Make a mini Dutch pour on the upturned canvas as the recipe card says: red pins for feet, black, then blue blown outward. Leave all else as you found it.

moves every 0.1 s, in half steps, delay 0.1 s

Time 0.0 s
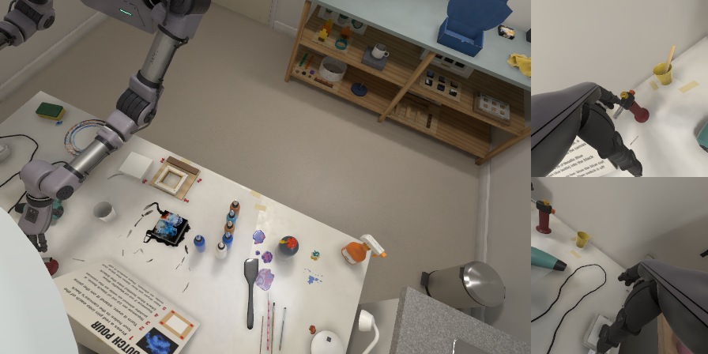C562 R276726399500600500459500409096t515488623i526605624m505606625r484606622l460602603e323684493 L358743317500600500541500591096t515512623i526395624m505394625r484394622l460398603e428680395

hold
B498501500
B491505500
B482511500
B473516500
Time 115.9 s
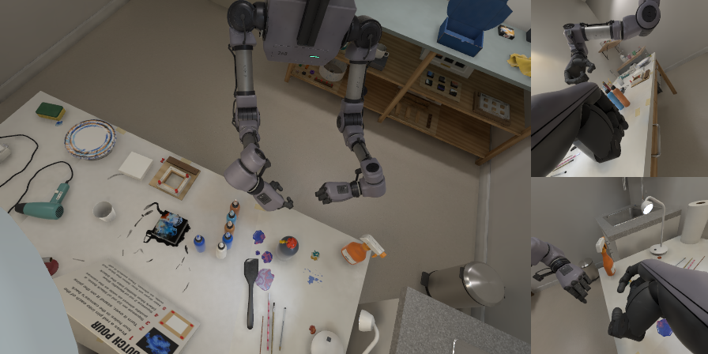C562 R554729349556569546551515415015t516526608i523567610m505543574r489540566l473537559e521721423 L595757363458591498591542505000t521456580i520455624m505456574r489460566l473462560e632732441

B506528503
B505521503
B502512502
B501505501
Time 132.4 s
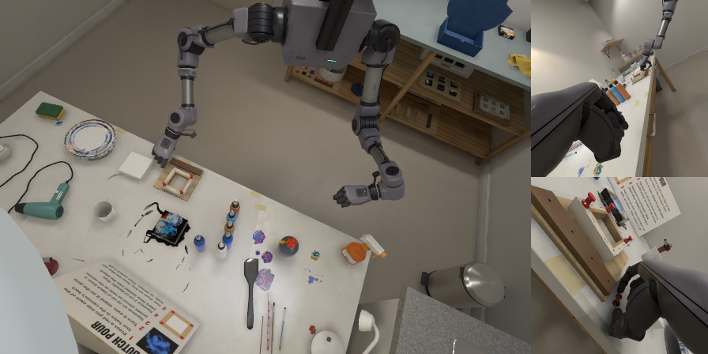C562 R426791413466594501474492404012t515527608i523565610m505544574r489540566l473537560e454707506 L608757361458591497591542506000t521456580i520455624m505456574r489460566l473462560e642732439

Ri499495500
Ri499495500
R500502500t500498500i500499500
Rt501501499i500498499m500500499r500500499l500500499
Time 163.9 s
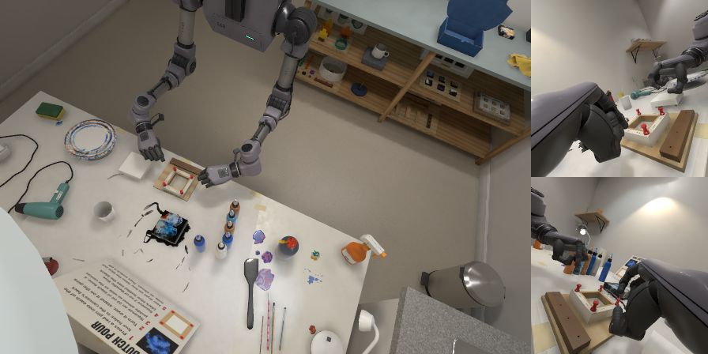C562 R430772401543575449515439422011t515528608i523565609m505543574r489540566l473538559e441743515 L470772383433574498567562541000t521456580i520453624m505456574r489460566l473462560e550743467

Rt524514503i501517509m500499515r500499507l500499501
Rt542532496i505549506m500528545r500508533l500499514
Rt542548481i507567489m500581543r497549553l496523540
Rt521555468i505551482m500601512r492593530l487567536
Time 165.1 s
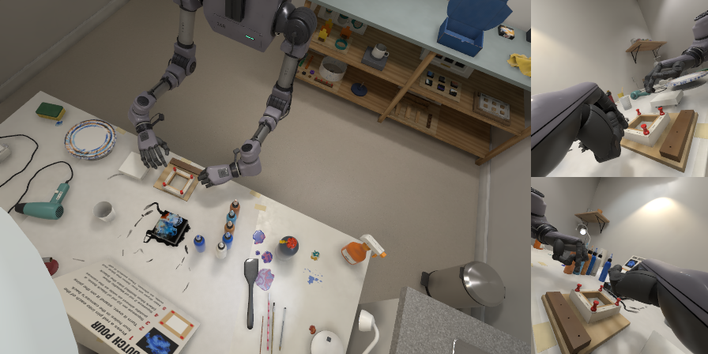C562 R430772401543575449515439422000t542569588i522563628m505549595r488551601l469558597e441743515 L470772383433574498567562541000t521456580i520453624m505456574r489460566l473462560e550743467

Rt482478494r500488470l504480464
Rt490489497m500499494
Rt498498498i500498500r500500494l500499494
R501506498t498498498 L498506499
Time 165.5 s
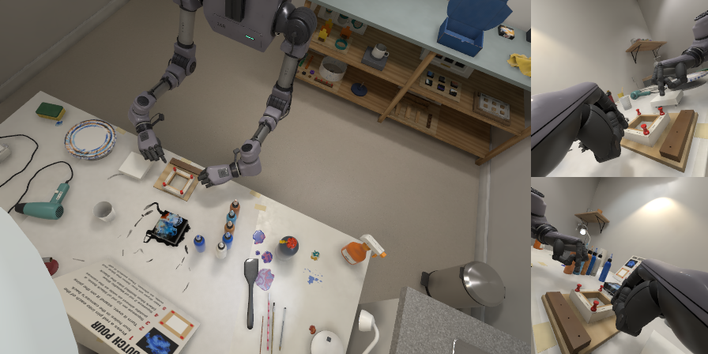C562 R430772401543575449515439422000t523546582i520548625m505543574r489540570l473538561e441743515 L470772383433574498567562541000t521456580i520453624m505456574r489460566l473462560e550743467

R503518495 L495518497
R505532489 L491532496
R508546484 L485546495
R512546486 L483546498
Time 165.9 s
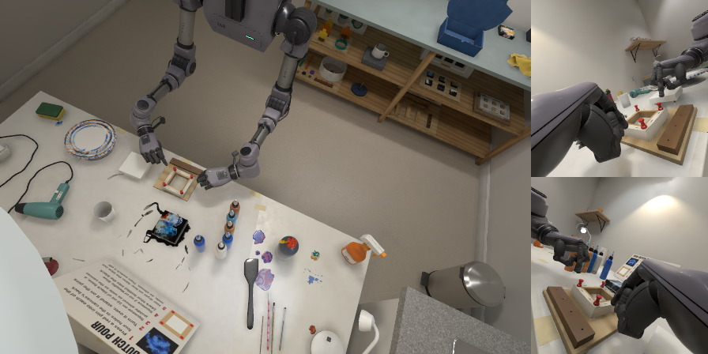C562 R431779399543575449515439422000t522545580i520547625m505543574r489540567l473538560e441742512 L468779383433574498567562541000t521456580i520453624m505456574r489460566l473462560e548743464

R514540489 L481540502
R517524493 L484526505
R515512492 L486512506
R512504495 L488502505
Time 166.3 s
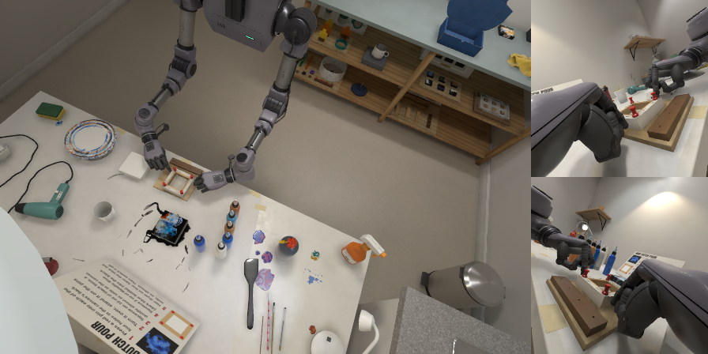C562 R435785397543575449515439422000t522545580i520547625m505543574r489540567l473538560e443742508 L465785384433574498567562541000t521456580i520453624m505456574r489460566l473462560e545742463

R508500497i500499500 L492500503i500502500
Ri500502501 L494500504
Ri500503501 Li500497501
Ri500504502
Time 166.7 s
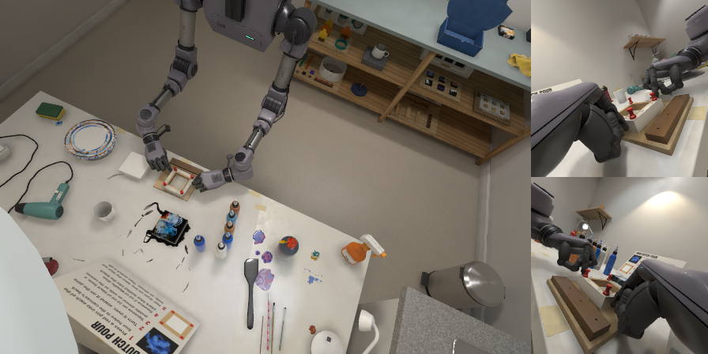C562 R435784397543575449515439422000t521544580i520543623m505543574r489540567l473538560e443742508 L464785384433574498567562541000t521457580i520457623m505456574r489460566l473462560e544742464

hold
Ri500505502 L496500503500500500500
R505500498498500499500 Li500496502
Ri500506502 Li500495502
Ri501508503 Li501494502
R503498499 L497498501i501491503
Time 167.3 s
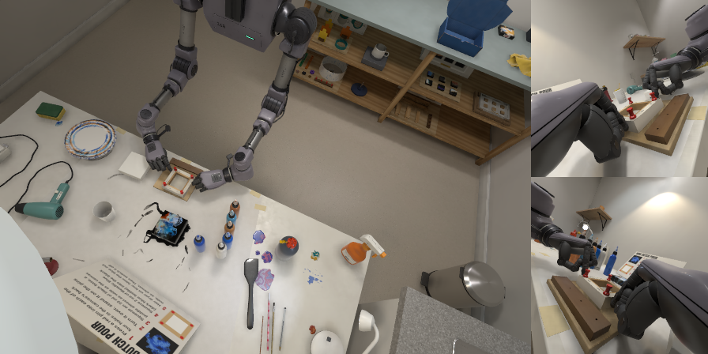C562 R435785397543575449515438423000t521544580i520543623m505543574r489540567l473538560e443742508 L464785384434575497568562540000t521456580i520458623m505456574r489460566l473462560e544742464

R504490497 L497490501
R504480497i501509503 L496478500i501490504
R504468497i501510503 L496468500i501492503
R504458497i501510503 L495460502i501490503
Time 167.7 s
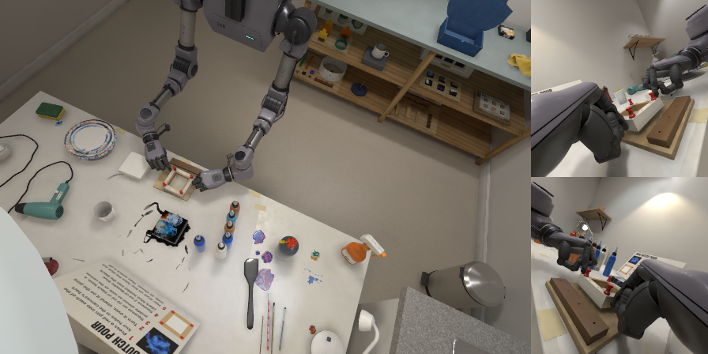C562 R435782397543575449515438423000t521544580i520545624m505543574r489540567l473538560e444742509 L464781383434575497568562540000t521456580i520456623m505456574r489460566l473462560e544742465

R504452495i501510503 L495454502i501489504
R504450497i501510503 L494450504
R504448497501498498500 L493448505
R501452503501496498500 L490452511502498501500i501489504
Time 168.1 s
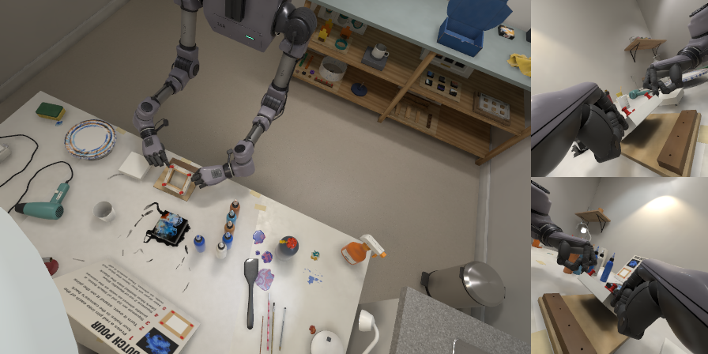C562 R434772397542575449515439423000t521544580i520545624m505543574r489540567l473538560e445742510 L464772383434575497568561540000t521456580i520455624m505456574r489460566l473462560e543742467

R496458505499494497500 L488460516502494501500i501488504
R494470508498494499500i501511503 L486468520502494501500i501488504
R495478506500494500500 L487480518501494503500i501489504
R501488503 L490488511
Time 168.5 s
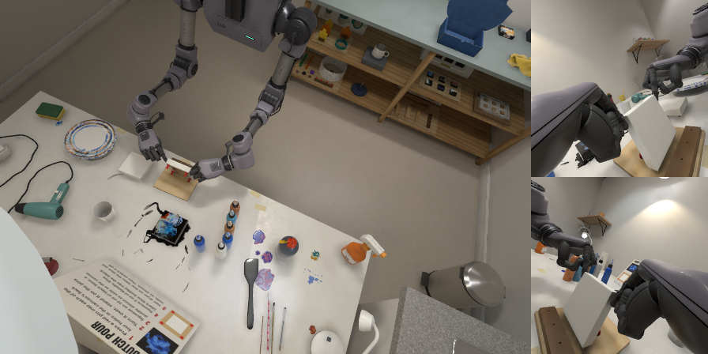C562 R433764398544575451519439423000t521544580i520544623m505543574r489540567l473538560e442742510 L462764386434575495566561543000t521456580i520455624m505456574r489460566l473462560e539743473

R503494499499498497500i501512504
R505498498 L495496502500500500500
Ri501513504
Ri501513504 Li501489504
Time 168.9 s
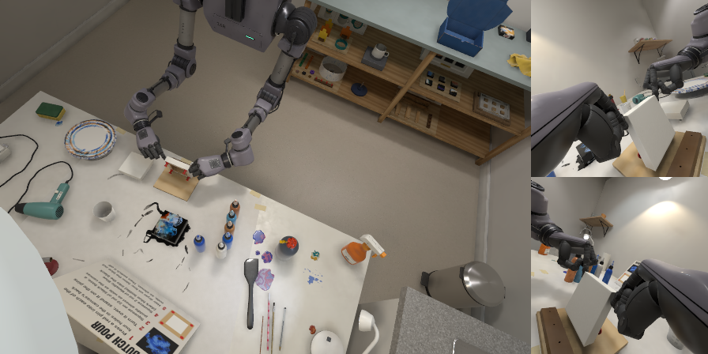C562 R432763399545575452519439423000t521544580i520545624m505543574r489540567l473538560e442742511 L462763387434575494566561544000t521456580i520455624m505456574r489460566l473462560e538743474

L496500503
Li501487504
Ri501514504 Li501485504
hold
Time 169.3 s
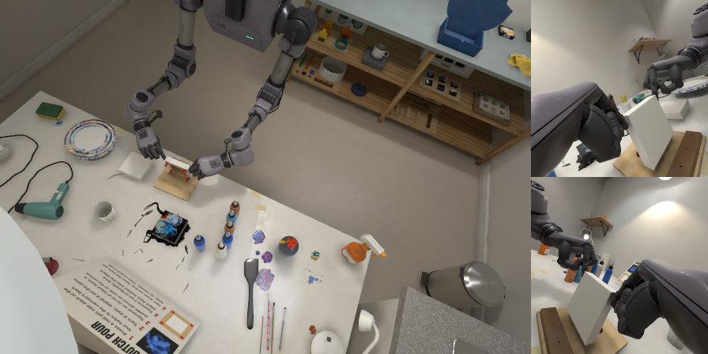C562 R432763399545575452519439423000t521544580i520546624m505543574r489540567l473538560e441742511 L462763387434575494566561544000t521456580i520455624m505456574r489460566l473462560e538743474

hold
Li501486504
Ri501514504 Li501485504
R508502497 L494504504
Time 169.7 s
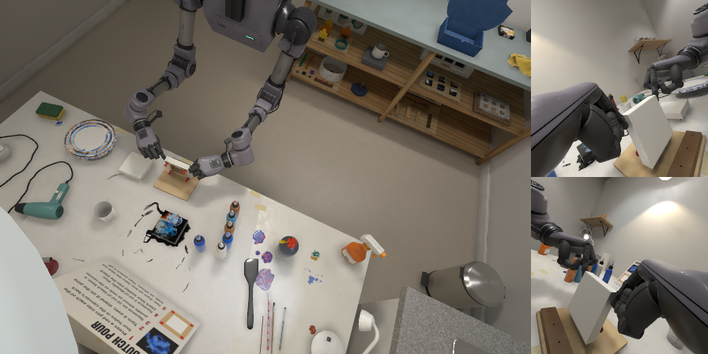C562 R432763399545575452519439423000t521544580i520546624m505543574r489540567l473538560e441742511 L462763387434575494566561544000t521456580i520454624m505456574r489460566l473462560e539743474

R508508497 L492510503
R505514494i501515504 L491516500
R503516490i501516505 L491518496
R500512478 L486514484
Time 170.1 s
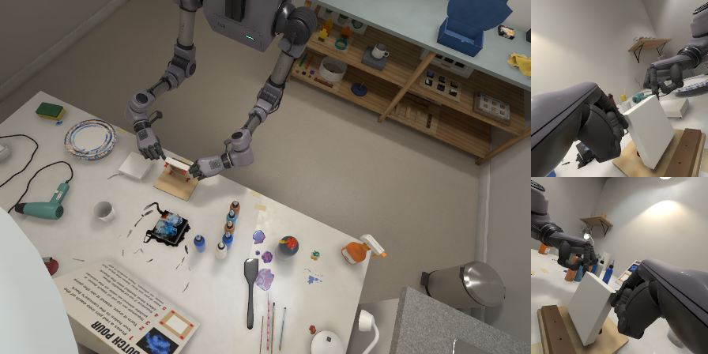C562 R432765398545575452520439423000t521544580i520545624m505543574r489540567l473538560e441742510 L462765386434575494566561544000t521456580i520453624m505456574r489460566l473462560e539743473

R497508465i501516504 L481506471
R493504456i501517505 L478504463
R491508455i502519505 L479508461
R492516458i501516505 L480514463
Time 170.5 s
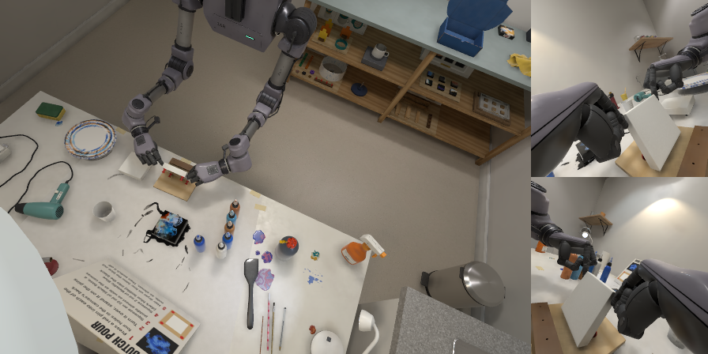C562 R429767391545575451519439424000t521544580i520547624m505543574r489540567l473538560e437739502 L459767379434575494566561544000t521456580i520453625m505456574r489460566l473462560e537741464

R494520462i501515504 L480520468
R498524463i501512503 L479524470
R497524465 L481524471
R497526470i501515503 L483526476
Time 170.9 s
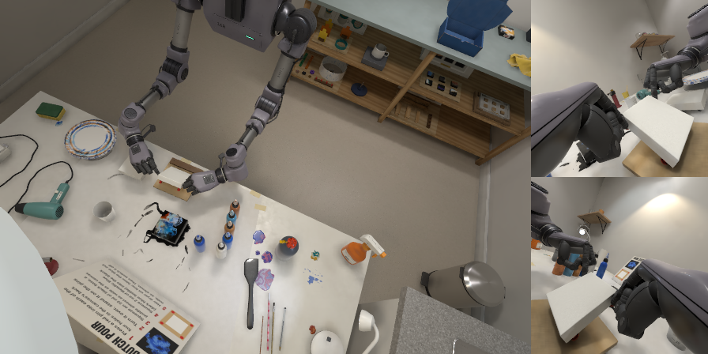C562 R426771384545575452519439423000t521544580i520547625m505543574r489540567l473538560e433735493 L456771371434575494566561544000t521456580i520453625m505456574r489460566l473462560e536738455

R500526478 L487528485
R504524491i502518504 L493524496
R509522504i501511504 L496520509
R513518511i501507503 L497518514
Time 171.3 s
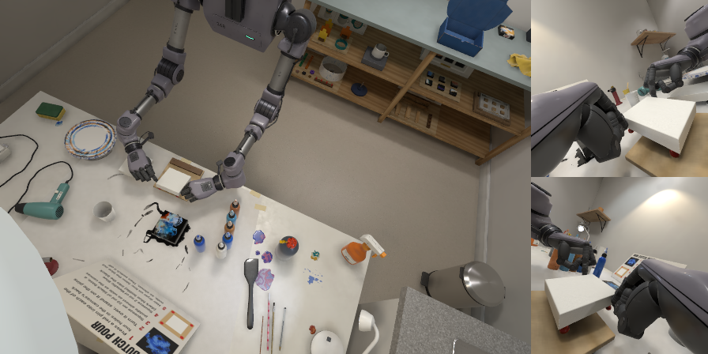C562 R424777380545575452519439423000t521544580i521551624m505543574r489540567l473538560e431733490 L455777368434575494566561544000t521456580i520452625m505456574r489460566l473462560e536737452

R513516509i500505502 L497518514
R511512505i500506502 L497512510
R508508502i500506502 L496508507i501489502
Ri500505502 Li501490502
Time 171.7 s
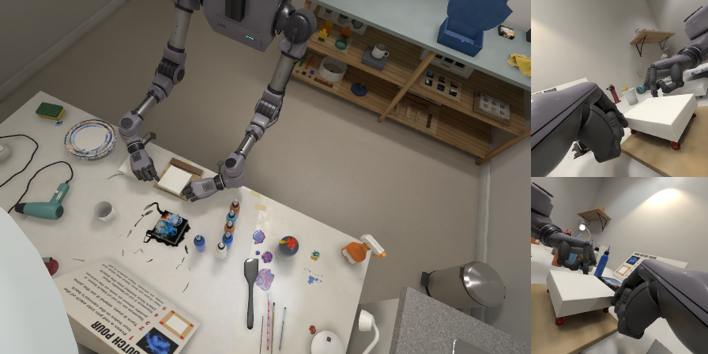C562 R425780382545575451519439423000t521544580i520546623m505543574r489540567l473538560e432733491 L456780370434575494566561544000t521456580i521450626m505456574r489460566l473462560e536738453

Ri500505502 Li501491502
Ri501508503 Li501491502
Ri500503502 L496500503i501491502
Ri500506502 Li501492502
R504502500i500503501 L498500504
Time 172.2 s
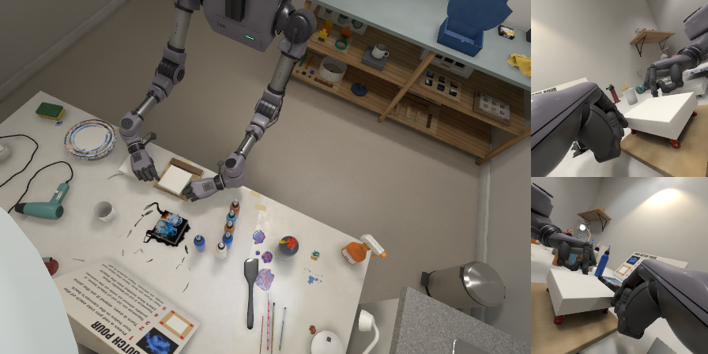C562 R425780383545575451519439423000t521544580i520544623m505543574r489540567l473538560e432733491 L456780371434575494566561544000t521456580i521451625m505456574r489460566l473462560e536738453

R504502502i500503501
R500500504i500502500 L503498504i501492502
R496498507 L507498504i501493502
R492490512i500502500 L514490503
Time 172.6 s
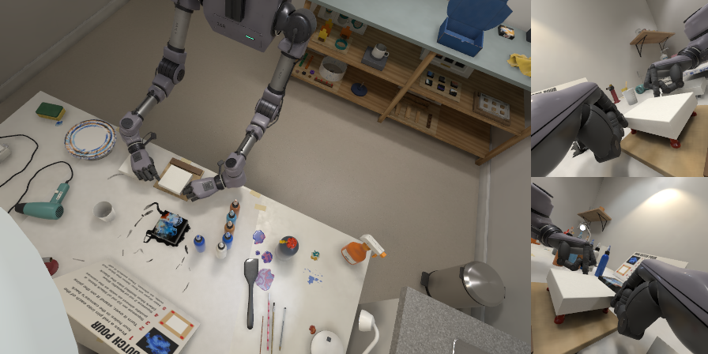C562 R425780383546575451519438424000t521544580i520544623m505543574r489540567l473538560e432734492 L457780371434575494565562544000t521456580i521449626m505456574r489460566l473462560e537738454

R488476516i500502501 L521476503i500501500
R485454526 L529454510i500506498
R483436534 L534436517i499507498
R486438538i500501500 L535438519
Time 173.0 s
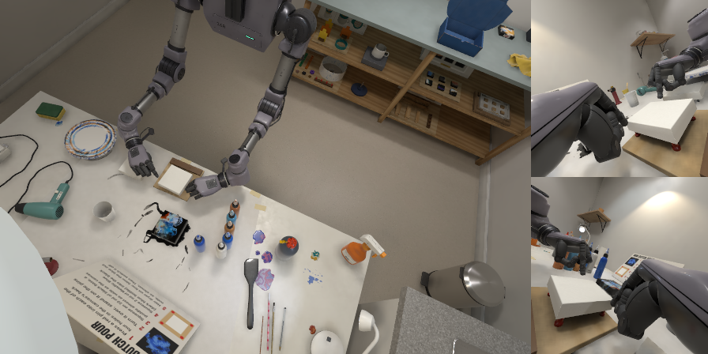C562 R423773388546575451519439423000t521544580i520546624m505543574r489540567l473538560e432737499 L462773372434575494565562544000t521456580i521450625m505456574r489460566l473462560e541741459

R490454535i500501500 L531454519
R496472522 L521474512
R498490508 L509490504
hold
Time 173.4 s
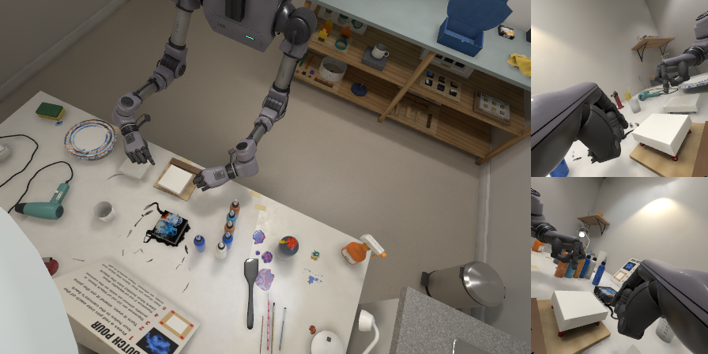C562 R421764394545575452519439423000t521544580i520545624m505543574r489540567l473538560e431738505 L468764376434575494565561544000t521456580i520453625m505456574r489460566l473462560e545742463

hold
hold
hold
Ri500503501
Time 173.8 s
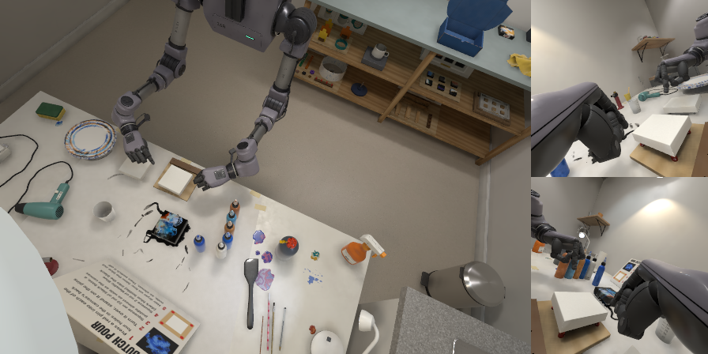C562 R421764394546575451519439423000t521544580i520545624m505543574r489540567l473538560e431738505 L467764376434575494565562544000t521456580i520453625m505456574r489460566l473462560e545742463

R500500500t499501509i501514504m500500507r500499502
Rt497489533i503529506m500508527r500500518l501498508
Rt495462543i504547502m500533545r500515543l500504531
Rt495445529i504543498m500555540r497547551l494532547
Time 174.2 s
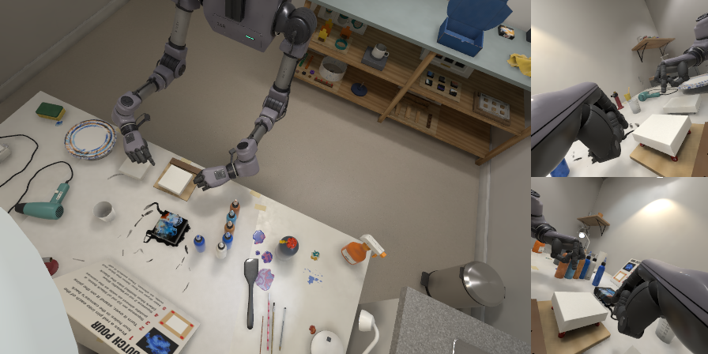C562 R421764394546575451519438424001t519540604i522565629m505546594r489538579l474535565e431738505 L467764376434575494565562544000t521456580i520453625m505456574r489460566l473462560e545742463

Rt497460511i503528496m500548521r495559534l487564532
Rt499479499i502517496m500530504r496544510l489555511
Rt500492499i501510497m500513500
Rr499511498l498508497
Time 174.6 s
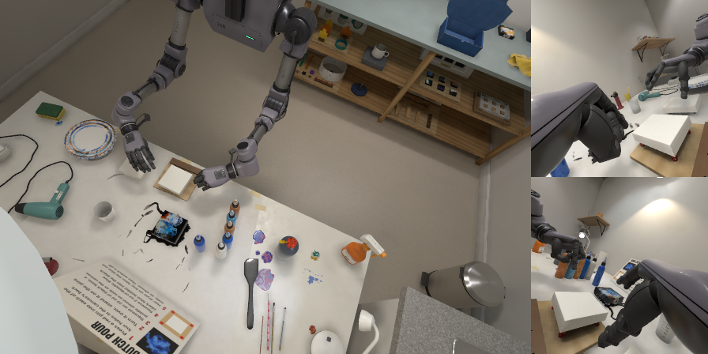C562 R421764394546575451519438424096t515491624i525601626m505602626r485598623l462596606e431738505 L467764376434575494565562544000t521456580i520453625m505456574r489460566l473462560e545742463

Rl499505498
hold
R500496500 L504500500
R500484500 L515498501499500497500
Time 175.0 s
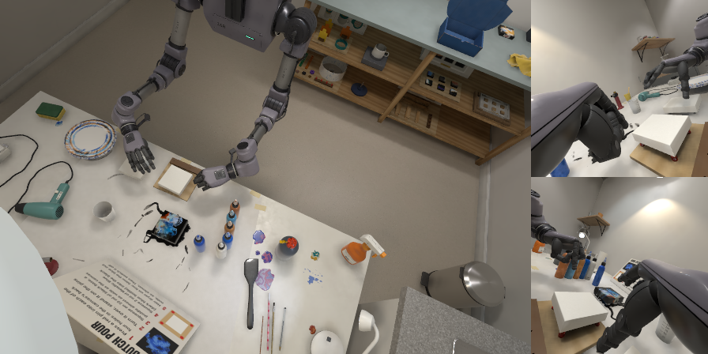C562 R421764394546575451519438424096t515488623i526603625m505606626r484606622l460602603e431738505 L467764376434575494565562544000t521456580i520453625m505456574r489460566l473462560e546742463

R500468500 L534494503498502495500
R500446500 L561490508497502492500
R500428500 L582488509497502487500
R502412501 L595484511495504484500
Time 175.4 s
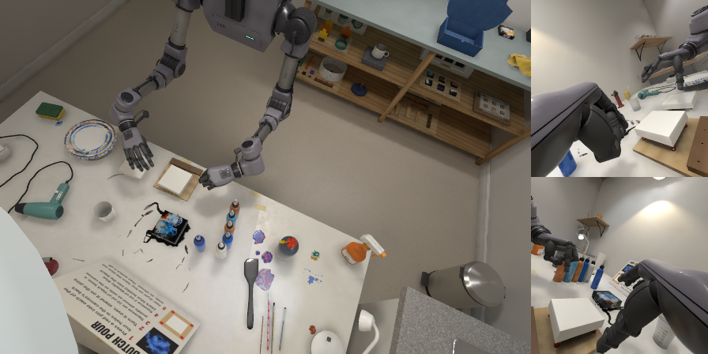C562 R420755394546575451519439423096t515488623i526603625m505606626r484606622l460602603e430738506 L478762377437578493569559542000t521456580i520453625m505456574r489460566l473462560e557743464

R503408499 L595484511495504484500
R501406498 L595484511495502487500
R500404500 L599484511495504487500
R500412500 L601484512495504484500
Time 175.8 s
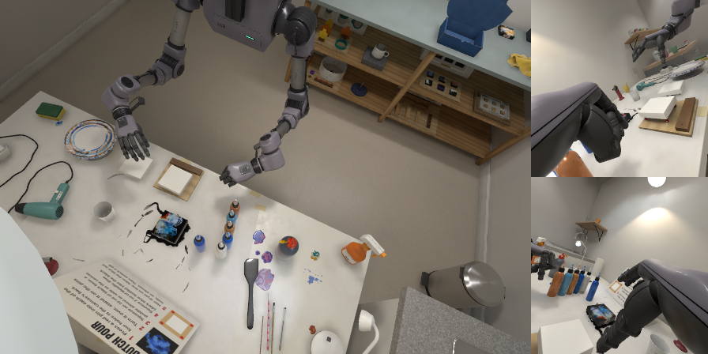C562 R421734394546575451519439423096t515488623i526603625m505606626r484606622l460602603e429737503 L499759379447584491576552539000t521456580i520453625m505456574r489460566l473462560e580738464

R501424498 L599484511495504484500
R500446500 L597484512496504485500
R500466500 L597484512496502485500
L593486510495502487500
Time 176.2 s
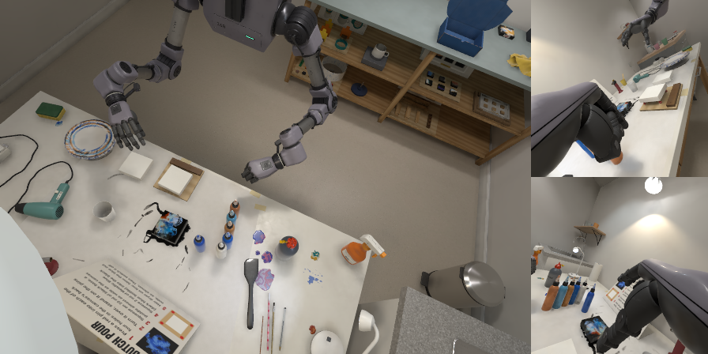C562 R421720394546575451519439423096t515488623i526603625m505606626r484606622l460602603e426735499 L521756382457590489583544535000t521456580i520453625m505456574r489460566l473462560e610721461

L580488510495504488500
L555490507497502492500
L534494503498502495500
L515498501
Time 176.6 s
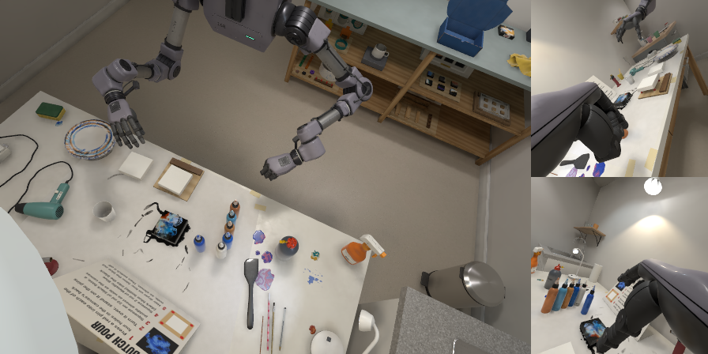C562 R421719394546574451519438424096t515488623i526603625m505606626r484606622l460602603e426735499 L537753383464592487587538532000t521456580i520453625m505456574r489460566l473462560e626697456

L504500500501500498500
R500498500
hold
B500501500
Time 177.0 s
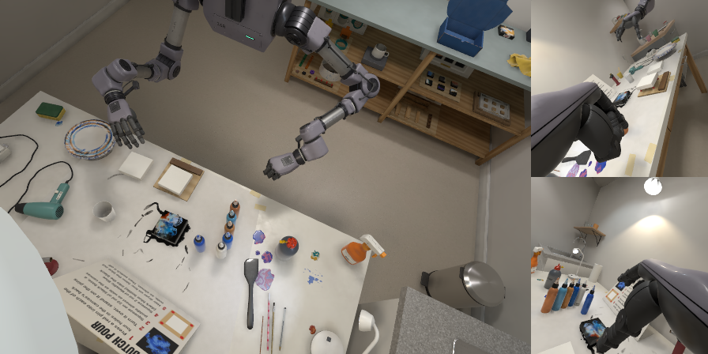C562 R421719394546575451519438423096t515488623i526603625m505606626r484606622l460602603e426735499 L538753383465593487587537532000t521456580i520453625m505456574r489460566l473462560e627696455

B500505501
B501512502
B502520503
B502528505
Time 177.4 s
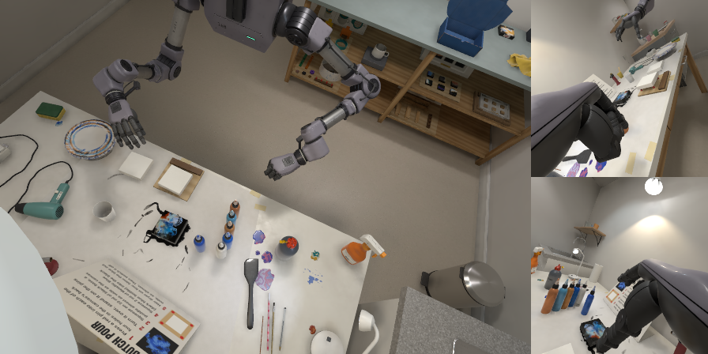C562 R424719392546575452519439424096t515488623i526603625m505606626r484606622l460602603e430735496 L541753382465593487587537532000t521456580i520453625m505456574r489460566l473462560e631696454

B503536506
B503541507
B503547507
B504554508
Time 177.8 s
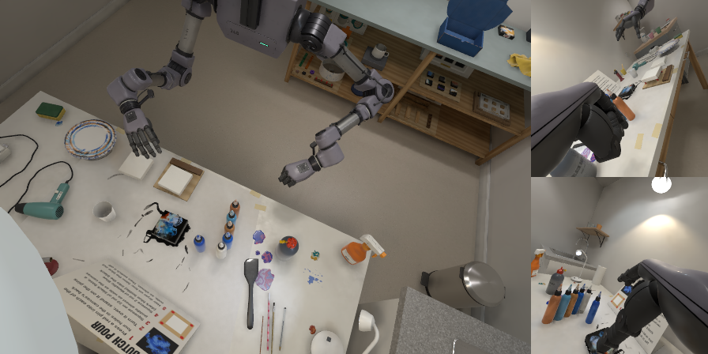C562 R440719383547575453521439424096t515488623i526603625m505606626r484606622l460602603e446735486 L558753375465593486586537534000t521456580i520453625m505456574r489460566l473462560e648696448

B504558509
B504562511
B505565511
B505569511
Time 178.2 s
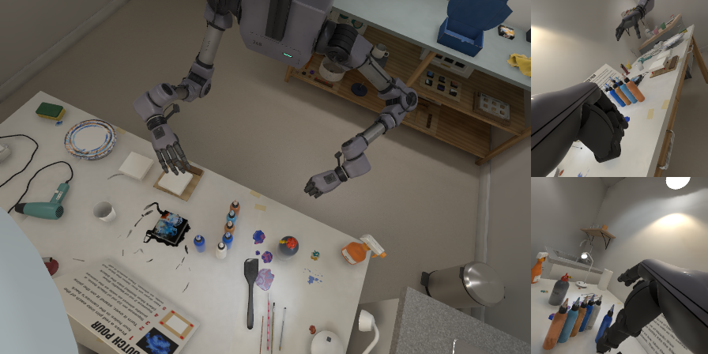C562 R467719368548575454523438425096t515488623i526603625m505606626r484606622l460602603e471735471 L585753364466593485585537537000t521456580i520453625m505456574r489460566l473462560e674696439

B505570511
B505571512
B505571512
B505570511
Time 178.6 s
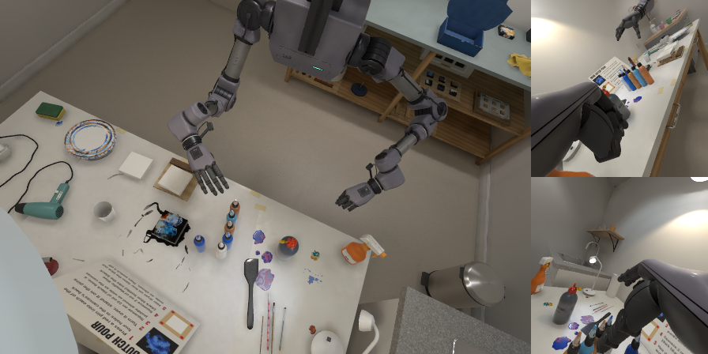C562 R500719352550575456526439425096t515488623i526603625m505606626r484606622l460602603e500735455 L617753352466593484584537539000t521456580i520453625m505456574r489460566l473462560e704696430

B504568511
B504565511
B504562510
B504557509
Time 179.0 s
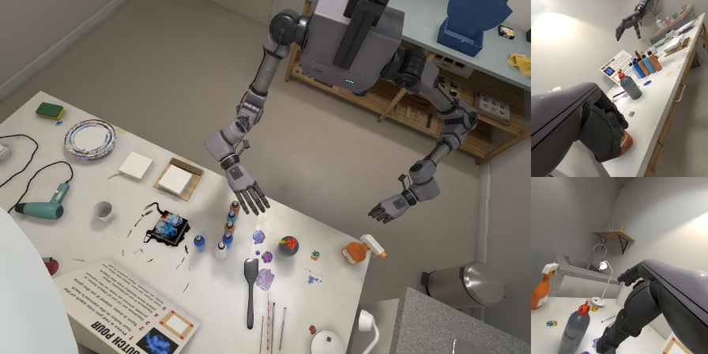C562 R532719338551574457528438426096t515488623i526603625m505606626r484606622l460602603e527735441 L649753341467593483583537542000t521456580i520453625m505456574r489460566l473462560e732696423

B504554509
B504549508
B503542507
B503535506
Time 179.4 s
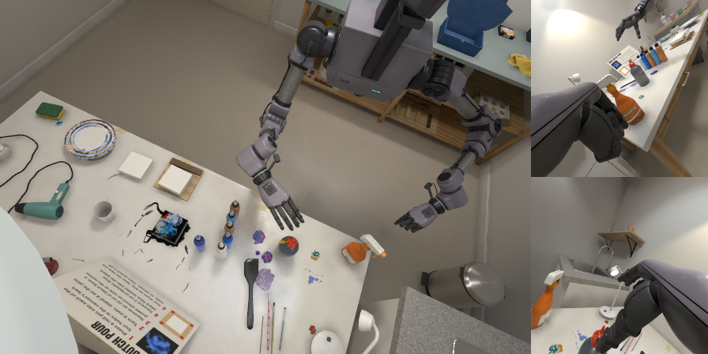C562 R557719327552574459530438427096t515488623i526603625m505606626r484606622l460602603e548735431 L674753334467593482582537544000t521456580i520453625m505456574r489460566l473462560e753696418

B502528504
B502522503
B501514502
hold
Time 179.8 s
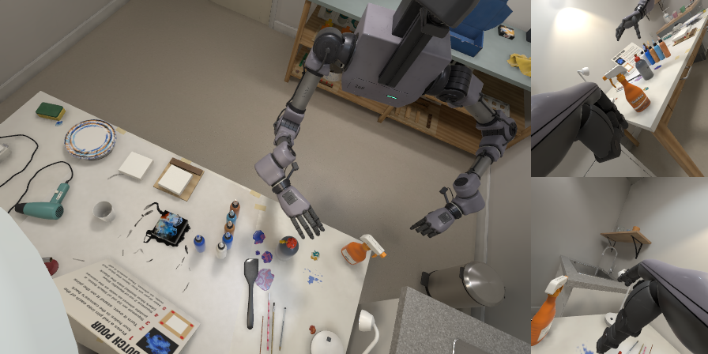C562 R569719322553574459531438428096t515488623i526603625m505606626r484606622l460602603e558735426 L686753330468593482581537545000t521456580i520453625m505456574r489460566l473462560e763696416

hold
hold
hold
hold
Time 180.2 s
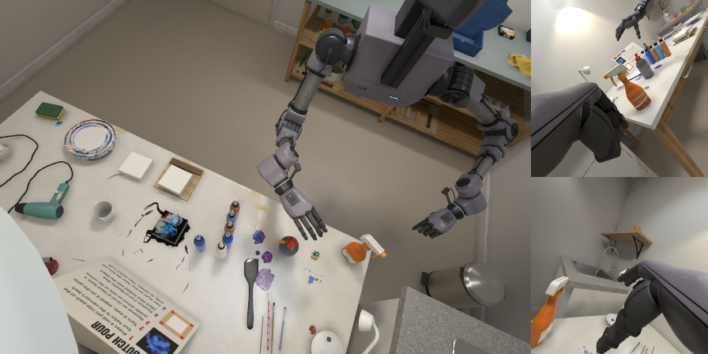C562 R569719322553575459531439427096t515488623i526603625m505606626r484606622l460602603e558735427 L686753330467593482581537545000t521456580i520453625m505456574r489460566l473462560e763696416

hold
hold
hold
hold
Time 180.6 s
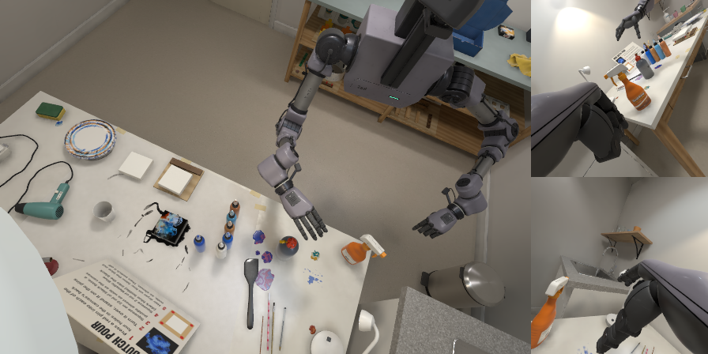C562 R569719322553575459531438428096t515488623i526603625m505606626r484606622l460602603e558735427 L687753330467593482581537545000t521456580i520453625m505456574r489460566l473462560e763696416

R488506497499506502500
R476512495496514503500
R466518501494526499500
R462522508494536490500
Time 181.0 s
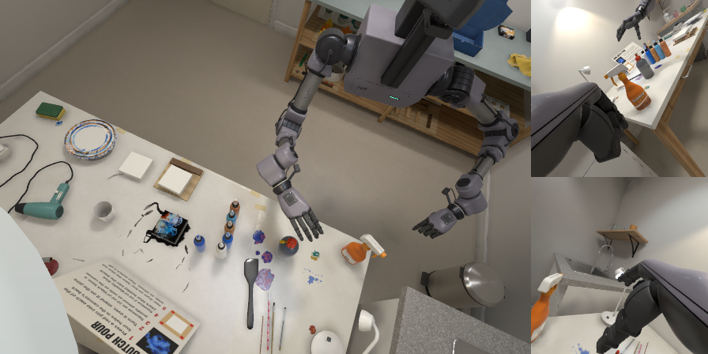C562 R564721321548574452524437426096t515488623i526603625m505606626r484606622l460602603e558736430 L686753330467593482581537545000t521456580i520453625m505456574r489460566l473462560e763696416

R468524524494540479500
R478518536495540469500
R485512544497536461500
R491510545497532456500
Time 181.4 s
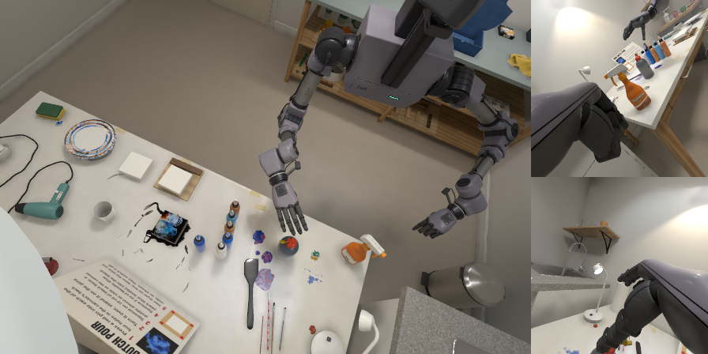C562 R559724328546562437488434426096t515488623i526603625m505606626r484606622l460602603e563742447 L687753330467593482581537545000t521456580i520453625m505456574r489460566l473462560e763696416

R490514542497528452500
R489520537499524448500
R486530524502520450500
R485544513505518449500
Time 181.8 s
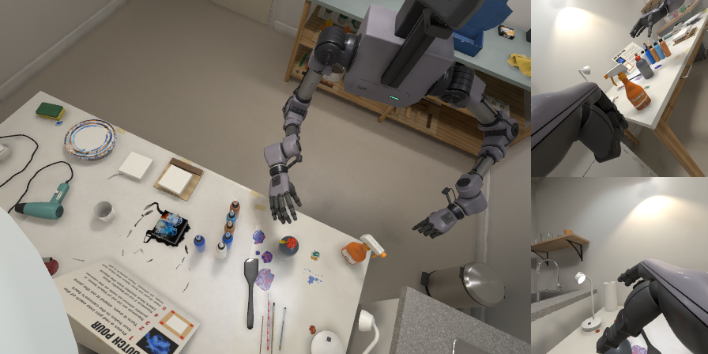C562 R556728335553543427451445432096t515488623i526603625m505606626r484606622l460602603e570744460 L687753330467593482581537545000t521456580i520453625m505456574r489460566l473462560e763696416

R482562500509516449500
R479578488513514451500
R479588474515510456500
R481592466519508462500
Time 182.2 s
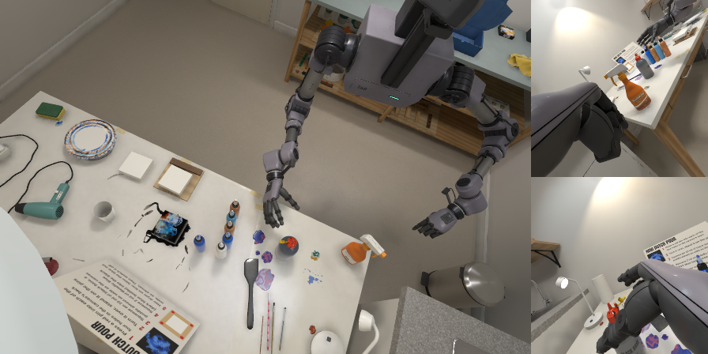C562 R552743333559528424429474435096t515488623i526603625m505606626r484606622l460602603e572744461 L687753330468593482581537545000t521456580i520453625m505456574r489460566l473462560e763696416

R485590463519506469500
R488582465519504474500
R491564473516502481500
R494542481510502489500
